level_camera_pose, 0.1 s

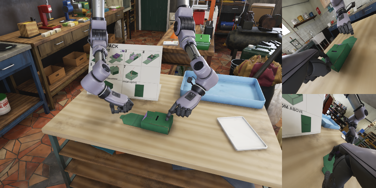R -96 585 772, 10 99 0, 99 -10 8, 18, tips 15 24 108, 23 70 109, 5 43 74, -11 40 66, -27 37 59. L 166 571 717, -19 98 -6, 78 18 60, 0, tips 33 -79 95, 26 -110 121, 5 -40 64, -11 -38 59, -27 -36 55. Base. Camera 1467, -1 53 85, 100 1 0
R476646443510599500599490508018t500500500i500500500m500500500r500500500l500500500 L542643429481598494578518560000t500500500i500500500m500500500r500500500l500500500 B500500500

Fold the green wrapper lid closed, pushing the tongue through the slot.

R476647444510600501599490508019t500499500i500501500 L542644430484599496578515561000t501500500i499511503
